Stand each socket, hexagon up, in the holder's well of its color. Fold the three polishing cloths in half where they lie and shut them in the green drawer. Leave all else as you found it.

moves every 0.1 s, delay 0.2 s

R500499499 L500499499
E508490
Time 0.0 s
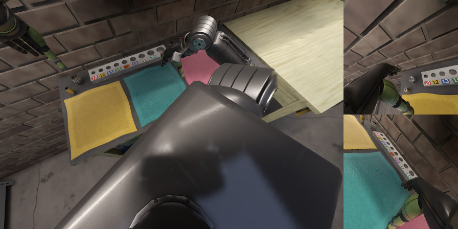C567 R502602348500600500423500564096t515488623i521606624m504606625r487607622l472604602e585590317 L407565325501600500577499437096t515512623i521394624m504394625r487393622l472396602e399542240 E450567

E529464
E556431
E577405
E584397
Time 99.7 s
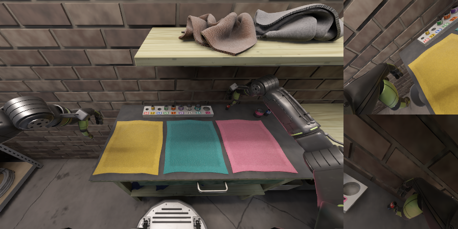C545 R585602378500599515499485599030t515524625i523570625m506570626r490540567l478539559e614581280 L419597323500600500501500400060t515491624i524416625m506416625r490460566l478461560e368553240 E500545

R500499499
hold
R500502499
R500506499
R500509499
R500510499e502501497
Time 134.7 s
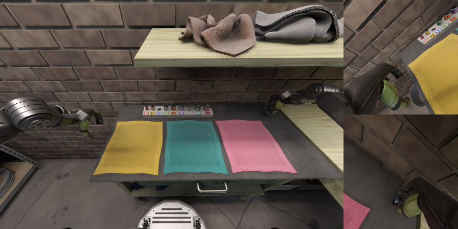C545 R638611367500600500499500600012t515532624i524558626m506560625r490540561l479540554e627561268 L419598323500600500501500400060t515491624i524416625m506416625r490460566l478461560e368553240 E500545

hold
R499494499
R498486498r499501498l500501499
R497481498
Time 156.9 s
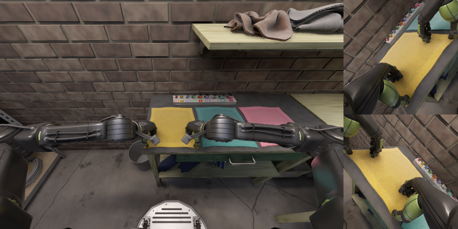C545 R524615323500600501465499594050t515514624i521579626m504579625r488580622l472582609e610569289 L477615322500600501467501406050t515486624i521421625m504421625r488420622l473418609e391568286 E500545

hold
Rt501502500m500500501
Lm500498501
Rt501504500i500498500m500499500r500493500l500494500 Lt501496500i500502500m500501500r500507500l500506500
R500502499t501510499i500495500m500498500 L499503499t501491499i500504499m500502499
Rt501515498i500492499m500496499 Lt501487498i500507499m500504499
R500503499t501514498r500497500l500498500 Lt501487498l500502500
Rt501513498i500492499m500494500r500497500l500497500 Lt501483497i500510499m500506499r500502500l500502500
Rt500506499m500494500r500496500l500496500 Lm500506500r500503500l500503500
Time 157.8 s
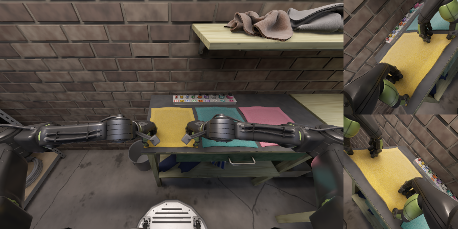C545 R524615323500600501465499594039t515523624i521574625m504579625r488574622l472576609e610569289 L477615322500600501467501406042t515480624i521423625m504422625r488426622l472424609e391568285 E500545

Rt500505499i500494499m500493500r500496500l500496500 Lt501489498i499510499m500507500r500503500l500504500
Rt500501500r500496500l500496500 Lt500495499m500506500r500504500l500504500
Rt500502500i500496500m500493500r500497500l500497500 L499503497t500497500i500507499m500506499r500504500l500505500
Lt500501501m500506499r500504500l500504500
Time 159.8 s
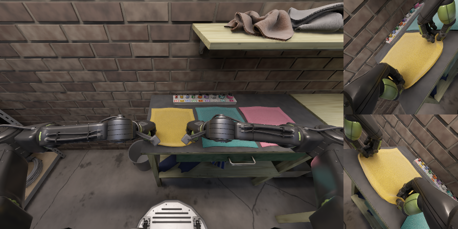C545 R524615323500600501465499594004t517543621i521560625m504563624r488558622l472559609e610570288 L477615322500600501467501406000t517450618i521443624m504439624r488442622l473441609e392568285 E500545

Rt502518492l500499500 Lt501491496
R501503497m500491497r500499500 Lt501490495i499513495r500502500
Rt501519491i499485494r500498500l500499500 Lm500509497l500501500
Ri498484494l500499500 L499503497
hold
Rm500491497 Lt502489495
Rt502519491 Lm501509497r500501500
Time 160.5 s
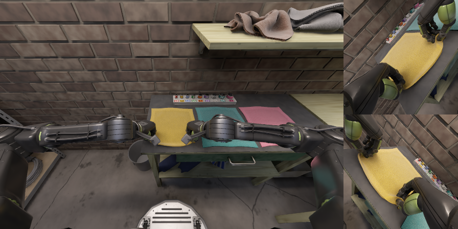C545 R524615323499600501465499594003t517543621i520560625m504562625r488555622l472557609e610570288 L477615322500600501466501406000t516449618i521443624m504441625r488446622l472444609e392568285 E500545

Rl500499500 Ll500501500
Li499514495
R502502498m501490496r500499500 L499501497
R503499498t502520491 L499498497t501488494r500501500
R503495499 L498495498i498514494m500510496l501501500
R503491500i500483494 L498491499r500501500
R503489501r500499500 L499488501
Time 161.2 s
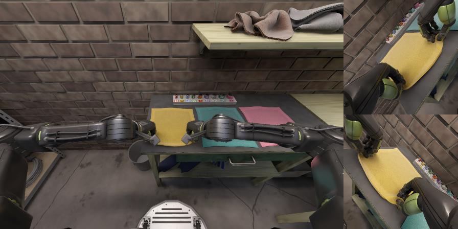C545 R524614322500600501465499594003t516543621i520560625m504561625r488555622l472556609e610569288 L477615322500600501467501406000t517449619i522444625m504441625r488447622l472445609e392567285 E500545

R501488503 L500488503t502487494i498514494r500501500l500501500
R500488504499500500500t502521490r500499500l501499500 L500488504
R500489504i499482493r500499500 L500488504499500500500
R500490503 L500489504t502487493
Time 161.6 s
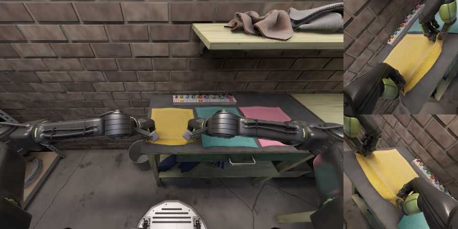C545 R525610323500600500465500594002t517543622i521560626m504560625r487554622l472556609e610567289 L476611322500600500467500406000t516449619i522444625m503444625r488448622l473446609e391565286 E500545

R500491503 L500491503i498515494m501508497r500501500
R500493502m501491496 L500493501
R500496500500500499500 L500496500
R500499499 Lt502486493l500501500
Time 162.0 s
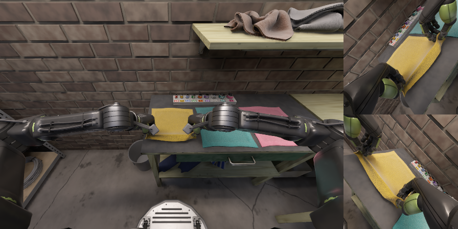C545 R525606325500600499465501594002t517543622i520560626m504560625r487554622l473555609e610565290 L476606324500600499467499406000t516449619i522444625m503444625r488449622l472447609e392563287 E500545

hold
Li499516494
hold
Li498516493m501508496r500501500l500501500
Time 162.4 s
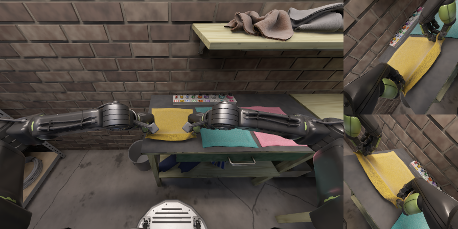C545 R525606325501600499465501594002t517543622i520560626m504560625r487554622l473555609e609565290 L476606324500600499467499406000t516449619i521444625m503445625r488449622l472447609e392563287 E500545

L499500499t502485492
Li497516493
hold
hold
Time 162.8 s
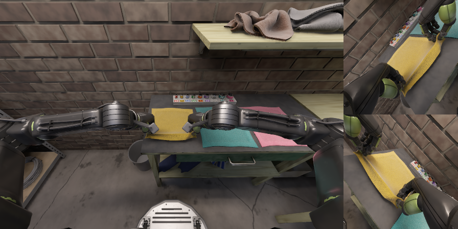C545 R525606325501600499465501594002t517543622i520560626m504560625r487554622l473555609e609565290 L476606324500600499467499406000t516449619i521444626m503445625r488450622l472448609e392563287 E500545

hold
hold
hold
hold
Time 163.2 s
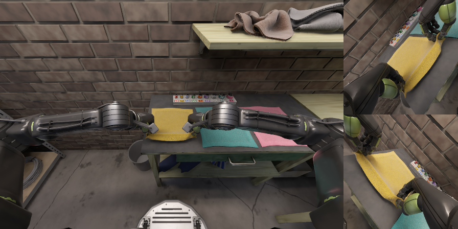C545 R525606325501600499465501594002t517543622i520560626m504560625r487554622l473555609e609565290 L476606324500600499467499406000t516449619i520444626m503445625r488450622l472448609e392563286 E500545

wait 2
R501495503 L500495504
R501490508 L500491508
R501488510501500501500 L500489510
R501488510 L499489511501500500500
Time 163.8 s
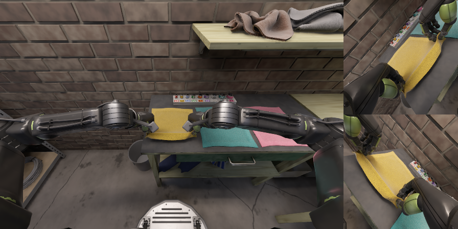C545 R525604327501600499465501594002t517543622i520560626m504560625r487554622l473555609e609564290 L476604326500600499467499406000t516449619i520444626m503445625r488450622l472448609e392562287 E500545

R501489511 L499489512
R500490513 L499490513
R500491515 L499491514
R500491516 L500491516
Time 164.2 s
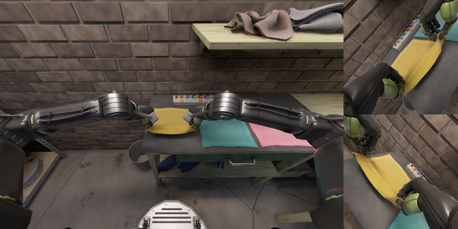C545 R525600332500600500465500594002t517543622i520560626m504560625r487554622l473555609e609562291 L476600331500600500467500406000t516449619i520444626m503445625r488450622l472448609e392561288 E500545

R500492517 L500491518e505493505
R500493518 L500493518
R500495520e495495505 L500494520
R500496521 L500496521
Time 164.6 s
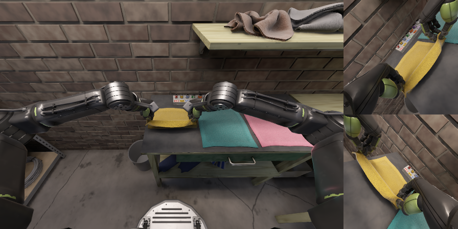C545 R525597339500600499465500594002t517543622i520560626m504560625r487554622l473555609e607561293 L476597339500600500467500406000t516449619i520444626m503445625r488450622l472448609e394559290 E500545

R501498522 L500498521
R501500522 L499500522
R500502521 L499502522
R500504521 L500504522
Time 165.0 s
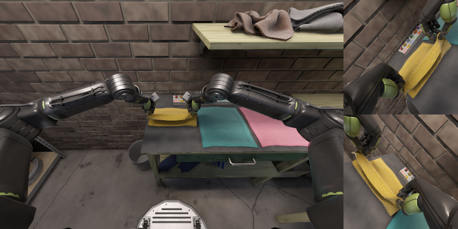C545 R525596350500600499465501594002t517543622i520560626m504560625r487554622l473555609e603559296 L476596349500600499467499406000t516449619i520444626m503445625r488450622l472448609e398558293 E500545

R500506521 L500506521
R501508519 L500508519
R501509517 L499509517
R500510516501501500500 L500510516
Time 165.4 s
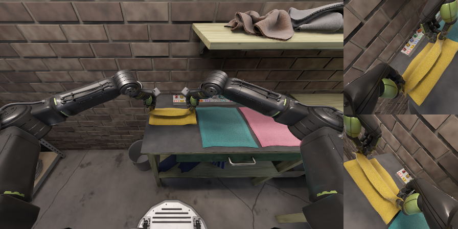C545 R525599358500600499465501594002t517543622i520560626m504560625r487554622l473555609e601561297 L476599358500600499467500406000t516449619i520444626m503445625r488450622l472448609e401559295 E500545

R500511515 L500510516e508502505
R500511514 L499510515
R501510513 L499510513
R500510511 L500511510
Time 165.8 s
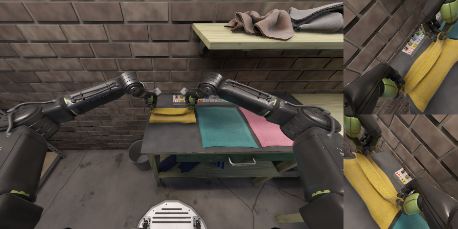C545 R525604366500600500466500594002t517543622i520560626m504560625r487554622l473555609e596563299 L476604366500600499467500406000t516449619i520444626m503445625r488450622l472448609e405561297 E500545

R500511509 L500511509
R501511509e495503502 L500511509
R501511508e495503502 L500511508
R500509506e495504502 L500510506
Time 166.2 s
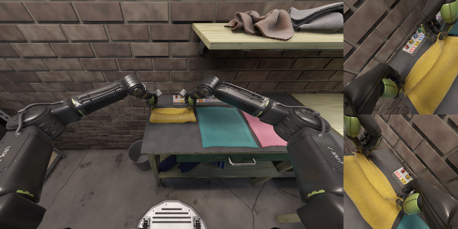C545 R525609371500600500466500594002t517543622i520560626m504560625r487554622l473555609e594565300 L476609370500600500467500406000t516449619i520444626m503445625r488450622l472448609e407563298 E500545

R500506503e497503501 L499506503
hold
L500500499
hold
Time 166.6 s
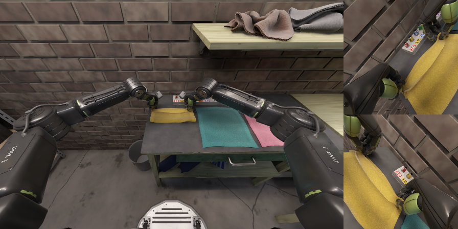C545 R525612373500600500466500594002t517543622i520560626m504560625r487554622l473555609e593566301 L476612373500600500467500406000t516449619i520444626m503445625r488450622l472448609e409565299 E500545

hold
R501498499t501512495i500489496m500495498r500503500l499504500 L500499499t502495497i500510496m501503498r499495500l499495501
Rt499495500i501500498m500503499r500511500l499510501 Lt500513503i501497499m501493500r500490500l499490501
Rt498483503i501508500m500508500r500516500l500511500 L500498499t499525505i500492499m501489500r500479501l500483500
R500498499t498481503i500510500m500509500r500512500l500509500 Lt499527505i500489500m501487500r500484500
Rt499482502r500507500l501508499 Lt500523503i500488501m500491501
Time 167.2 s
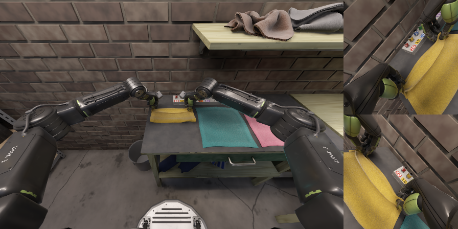C545 R525612373500600500466500594004t517542622i521560625m504561625r487557622l472559609e593566301 L476612373500600500467500406000t516451620i521444625m503444625r487446622l471444610e409565299 E500545

Rt500487500i500504500l500506500 Lt500510501i500493501l501495500
Lt500503500i500497500m500498500
Ri500499500 Lt500498500
Rt500498500 Lt500497500
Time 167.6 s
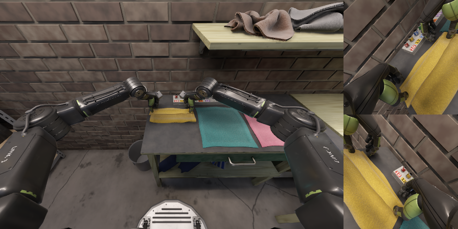C545 R525612373500600500466500594033t515522624i521570625m504570625r487570622l473570609e593566301 L476612373500600500467500406033t515479625i521431625m504431626r487430622l472430609e409565299 E500545

Rt500501500 L500498499
Rt500502500
Rt500504501
Rt500505500
Rt500505500
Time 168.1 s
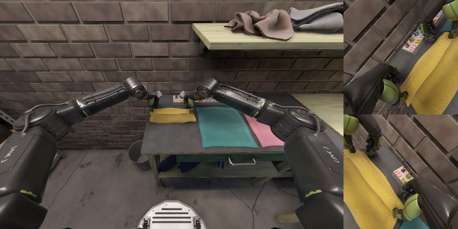C545 R525612373500600500466500594035t515520624i521569625m504570625r487570622l472572609e593566301 L476612373500600500467500406031t515476625i521431625m504430625r487430622l473428609e409565299 E500545

Rt500501500i500504500m500503500r500503500l500504500 Lt500502500i500498500m500498500r500498500l500497500
R500496500t500497500i500505500m500505500r500505500l500505500 L500496500t500505500i500495500m500495500r500495500l500495500
R500492501t500496500m500504500 L500492501
R500488502 L500488502
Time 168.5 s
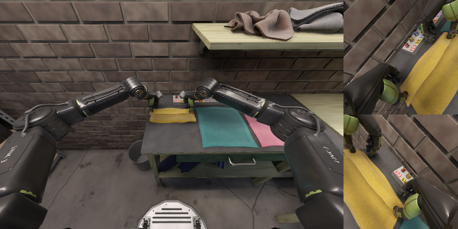C545 R525612373500600500466500594033t515523624i521571625m504571625r487572622l472574609e593566301 L476612373500600500467500406033t515477625i521430625m504429625r487429622l473427609e409565299 E500545

R500485502i500501500 L500485502l500499500
R500482501 L500481501
R500480500 L500479500
R500484500 L500485499
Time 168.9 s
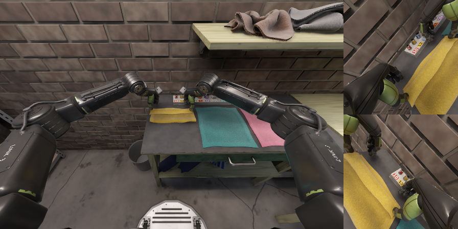C545 R525607374500600500466500594040t515519624i521574625m504574625r487575622l472576609e592564301 L476607374500600500467500406040t515481625i521426625m504426625r487425622l473424609e409563299 E500545

R500493499 L500493499
R500498499
hold
hold
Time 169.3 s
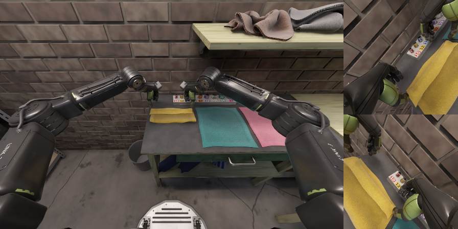C545 R525602374500600500466500594040t515519624i521574625m504574625r487575622l472576609e592562302 L476602374500600500467500406041t515481625i521426625m504426625r487425622l473423609e409560300 E500545

R499500496499500500500 L501500496498500501500
R497501492496500499500 L503501491496500502500
R496502489494499498500 L504502488495500502500
R496502488493499498500 L505503487494500503500
R496503487493500497500 L505504486492500503500
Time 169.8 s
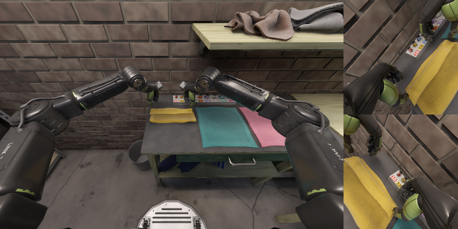C545 R524602373501600497466503594040t515519624i521574625m504574625r487575622l472576609e592562302 L476602372499600497467496406041t515481625i521426625m504426625r487425622l473423609e410560300 E500545

R495503486492500497500 L506504485492500503500
R495505486493500497500 L505505485493500503500
R496507487494500498500 L504507486494500502500e504498502
R498510489496500499500 L502509489
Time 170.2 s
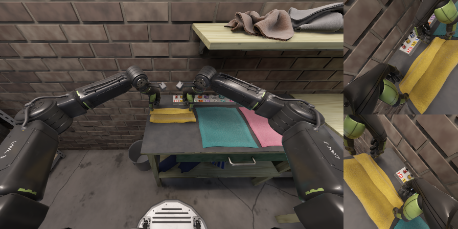C545 R523604367505599486465515593040t515519624i521574625m504574625r487575622l472576609e589561304 L478604366495599486467485407041t515481625i521426625m504426625r487425622l473423609e412560301 E500545

R499511491 L501510491499500500500
R500508493e502502499 L500509493
hold
hold
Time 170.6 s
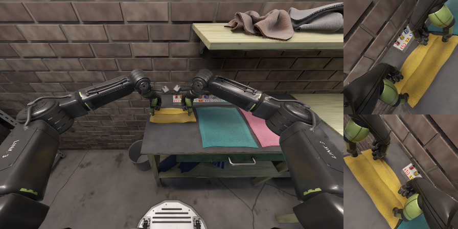C545 R521609363507598480466521592040t515519624i521574625m504574625r487575622l472576609e588563304 L479608361493598481468479408041t515481625i521426625m504426625r487425622l473423609e413560301 E500545

hold
R500500499
L500500499
R500501499
L500501499
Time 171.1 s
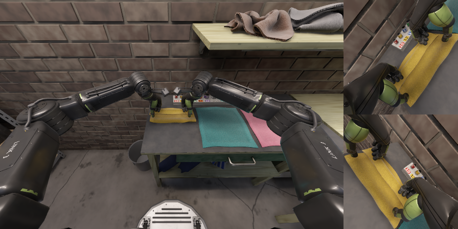C545 R521610362507598480466521592040t515519624i521574625m504574625r487575622l472576609e589563303 L479610361493598480467479408041t515481625i521426625m504426625r487425622l473423609e412561301 E500545

R501501499
L500501499
R500500498
R500501498 L500500498
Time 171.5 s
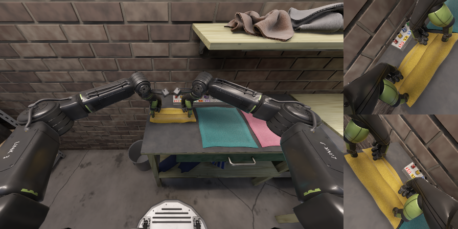C545 R522610362507598480466521592040t515519624i521574625m504574625r487575622l472576609e589563303 L479610361493598480467479408041t515481625i521426625m504426625r487425622l473423609e412561301 E500545

R500501500 L500500500
R500500503 L499501503
R500500506m500501500 L500501505
R501501507 L500500506
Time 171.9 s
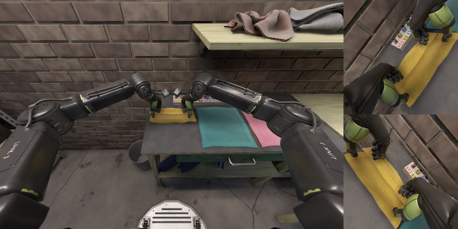C545 R522611362507598480466521592040t515519624i521574625m504574625r487575622l472576609e589563303 L479611361493598481467479408041t515481625i521426625m504426625r487425622l473423609e412561301 E500545

R501501507 L500500507m500499501
R500501507m500502501 L499501507
R500501507m500503501 L500501507m500498501
R500501507 L500501507
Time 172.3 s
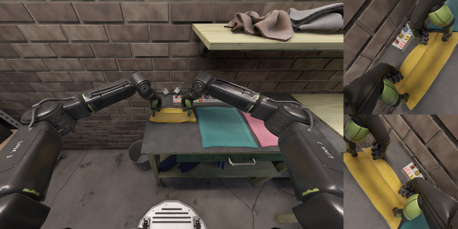C545 R522611365507598480466521592039t515519624i521574625m504572624r487575622l472576609e587563305 L479611364493598481467479408040t515481625i521426625m504427625r487426622l473423609e414562302 E500545

R500501507i501502500m499506502 L500501507
R500502507 L500501507
R500501506 L500500507i500498501
R501501507m500503501 L499500507m500497501
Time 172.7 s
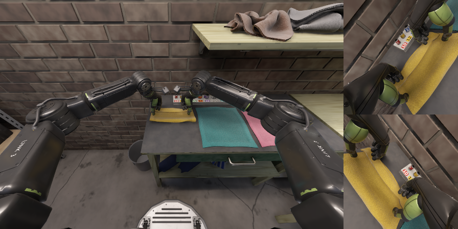C545 R522611368507598481466521592040t515519624i521574625m504574625r487575622l472576609e585563305 L479612367493598481467479408040t515481625i521427625m504426625r487425622l473423609e416562303 E500545

R501501507i500502501 L499501507
R500501507 L499501508
R500500507i499502501m500502500 L499501508500500501500i500497500m499497501
R500500507 L499501507i500496500m499497501
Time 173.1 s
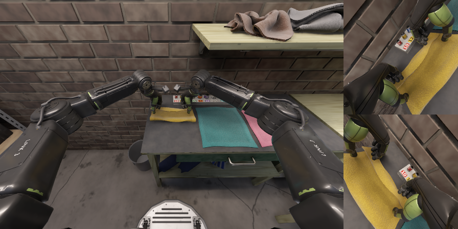C545 R522612372507598480466521592040t515519624i522574625m504575626r487575622l472576609e583564306 L479612370493598481467479408039t515481625i521427626m504427625r487425622l473423609e418562304 E500545

R500500505m500498499 L499501504i500495500
Ri500500499 Lm500497500
Ri500499499m500498499 L499500500
Rm500499500
